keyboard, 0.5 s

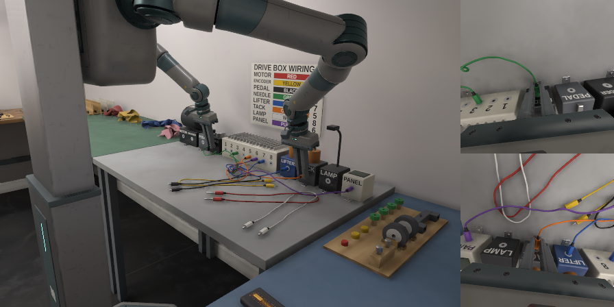R 265 414 1151, 18 97 16, -66 0 75, 13. L -91 413 1556, 18 97 16, -66 0 75, 13. Base. Camera 460, 0 28 96, 100 0 0

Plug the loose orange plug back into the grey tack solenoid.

R> d5 w4 x13 L> x13
